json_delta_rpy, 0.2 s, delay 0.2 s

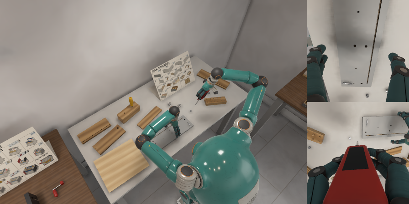R 420 -268 303, 17 14 -98, -1 99 14, 35, tips 0 -27 144, 12 25 146, -12 26 146. L 434 -13 80, 1 1 -100, 100 -3 1, 126, tips 0 75 145, 12 -74 147, -12 -74 146. Base. Camera -72 534 1403, 48 -36 -80, -62 -79 -2

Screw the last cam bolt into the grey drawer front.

{"right": {"position": {"x": 0.6, "y": -17.2, "z": 9.8}, "rotation": {"roll": 1.2, "pitch": -1.6, "yaw": -0.2}, "grip": 0.16}}
